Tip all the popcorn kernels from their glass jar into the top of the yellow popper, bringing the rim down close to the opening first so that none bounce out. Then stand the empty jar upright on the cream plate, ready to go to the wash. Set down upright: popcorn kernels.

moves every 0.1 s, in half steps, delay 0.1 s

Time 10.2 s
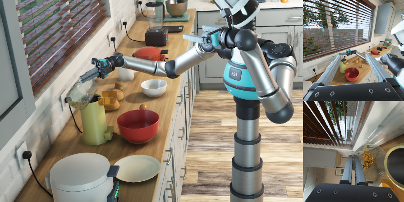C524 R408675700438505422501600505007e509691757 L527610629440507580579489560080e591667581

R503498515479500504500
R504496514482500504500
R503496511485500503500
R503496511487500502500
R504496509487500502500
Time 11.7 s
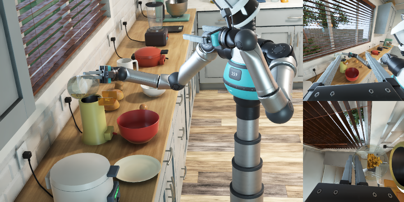C524 R410673709439470426494594467007e513702746 L527610629440507580579489560080e591667581

R501498510487500502500
R504500509487500502500
R504498509487500502500
R501498510489500503500
R502498508489500503500
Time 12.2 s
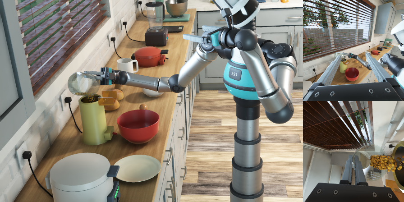C524 R410673712440461430492590457007e513703742 L527610629440507580579489560080e591667581

hold
hold
hold
hold
R500500500
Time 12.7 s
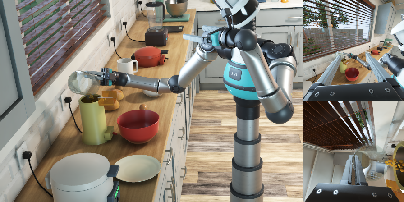C524 R411673713440458432491588454007e513704741 L527610629440507580579489560080e591667581

hold
hold
hold
hold
hold
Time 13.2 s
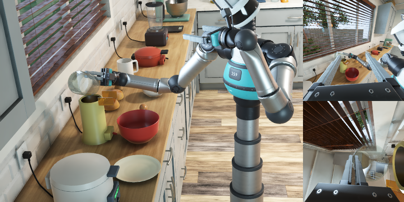C524 R411673713440458432491588454007e513704741 L527610629440507580579489560080e591667581

hold
R501496498
R502484488
R506474473
R508466461505498498500
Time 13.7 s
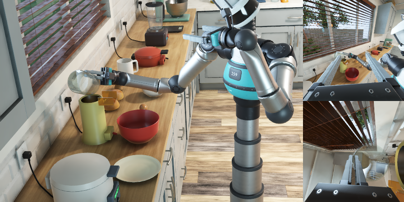C524 R411671711440458432491588454007e513704741 L527610629440507580579489560080e591667581

R512466454513494498500
R514468451520492497500
R519476446527490497500e494478535
R523482444530488496500e490472538
R525490443531488497500e487468539
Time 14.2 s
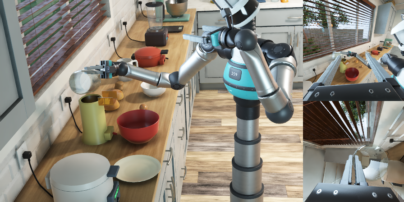C524 R415663697444473422496596471007e513701746 L527610629440507580579489560080e591667581

R526500446533488498500e486466536
R528506447533488498500e486464533
R530514448533488498500e486466529
R530518451532488500500e484466523
R530522451532488500500e482464520
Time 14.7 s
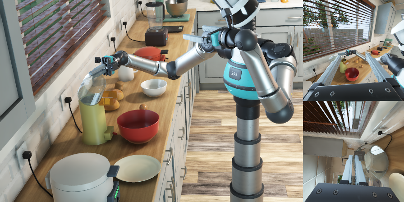C524 R423666682453502412500600502007e509692756 L527610629440507580579489560080e591667581

R533524450532488500500e480464514
R533528450531488502500e480466507
R534530453530490503500e480468503
R533532454532490504500e479472497
R535534455532488504500e476476489
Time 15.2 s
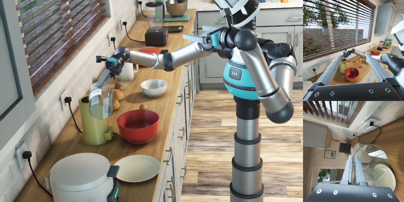C524 R431674669462530412497594533007e504682760 L527610629440507580579489560080e591667581

R535536455532488504500e477484480
R537538455532488504500
R537538455531488506500
R535540455531488506500
R537542455529490505500
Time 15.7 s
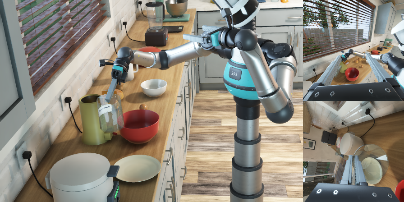C524 R441684657469554422487579560007e498678754 L527610629440507580579489560080e591667581

R537542455530490508500
R536542456530488508500
R536540456530488508500
R536542456530488508500
R537542455531488511500
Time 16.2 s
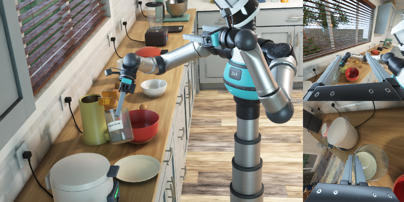C524 R451696644472573438475557578007e492679741 L527610629440507580579489560080e591667581

R537542455531488511500
R536542456528490511500
R536542456528490511500
R535542458530488512500
R533540459529488514500
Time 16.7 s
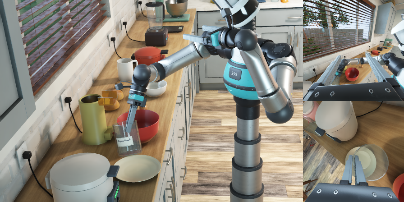C524 R460708632469585458462529587007e490680722 L527610629440507580579489560080e591667581

R532540460527490513500
R529536466524490511500
R523532472520492509500
R517530478516494509500
R515530481510496506500
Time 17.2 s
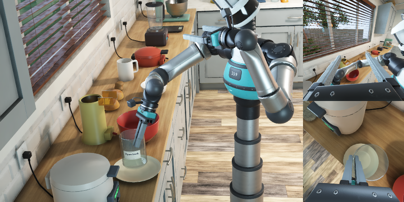C524 R467718623462589475452504588007e492680705 L527610629440507580579489560080e591667581

R510526487505498503500
R506522494
R503512499
hold
hold
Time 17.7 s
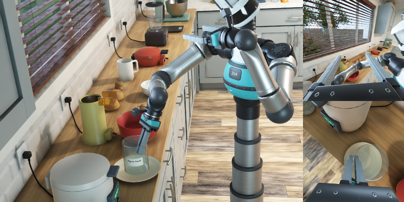C524 R469724620461589477451501587007e494682701 L527610629440507580579489560080e591667581

R500500500
R500504500502500501500
R500506500
R500508500
R500508500
R500510500
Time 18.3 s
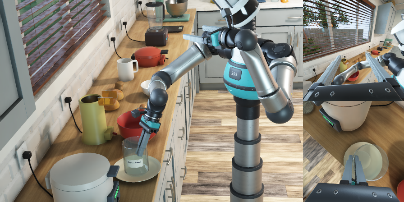C524 R469726620461589478450500587007e494682700 L527610629440507580579489560080e591667581

R500508500
R502508501
R500498500
hold
hold
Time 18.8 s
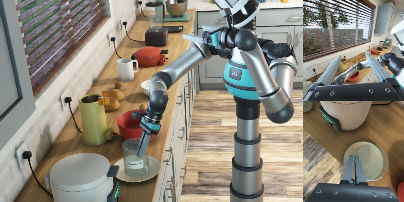C524 R469727620460589478450500587007e495683700 L527610629440507580579489560080e591667581

hold
hold
hold
R500500500500500500523
hold
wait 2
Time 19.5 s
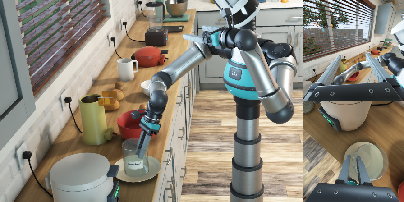C524 R469727620461589477451500587023e495683701 L527610629440507580579489560080e591667581

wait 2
R502498501
R505490503
R509476508
R519456511
R526440515500500500515e485476505
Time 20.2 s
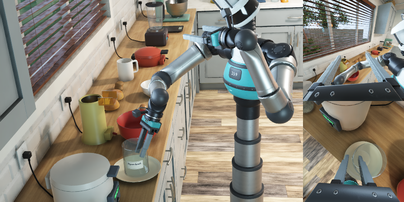C524 R470725621461589477450500587030e494682701 L527610629440507580579489560080e591667581

R531428518e475456507
R531424518500500500530e471440507
R530434517e476442505
R523448513500500500523e484452500
R516466509e491472500
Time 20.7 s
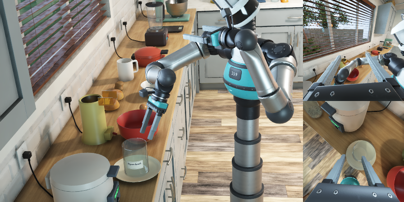C524 R478707625460589477450500587056e488671703 L527610629440507580579489560080e591667581

R509480505
R503492502
hold
hold
hold
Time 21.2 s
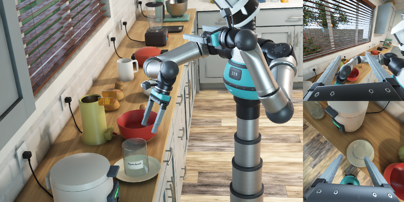C524 R480701627460589477450500587070e487667703 L527610629440507580579489560080e591667581

hold
hold
hold
hold
hold
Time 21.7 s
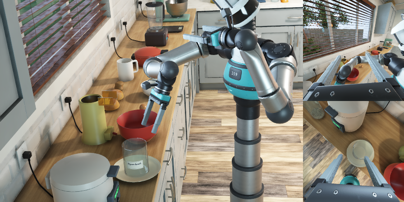C524 R480702627460589477450500587070e487667703 L527610629440507580579489560080e591667581

hold
hold
hold
hold
hold
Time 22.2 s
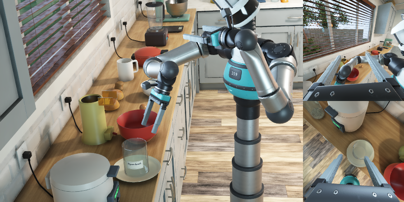C524 R480702627460589477450500587070e487667703 L527610629440507580579489560080e591667581

done
